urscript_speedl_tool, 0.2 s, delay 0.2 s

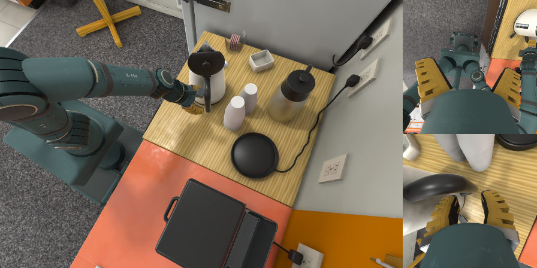R -42 681 347, 55 83 11, -5 16 -99, 42. L -408 310 571, 0 100 0, 88 0 -48, 87. Camera 814, -5 95 31, 100 5 0

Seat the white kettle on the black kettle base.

speedl(in_tool([0.024, 0.002, 0.053, 0.02, 0.31, -0.04]), a=5) # right
rq_move(137) # right
speedl(in_tool([0.000, 0.000, 0.000, 0.00, 0.00, 0.00]), a=5) # left
rq_move(1) # left
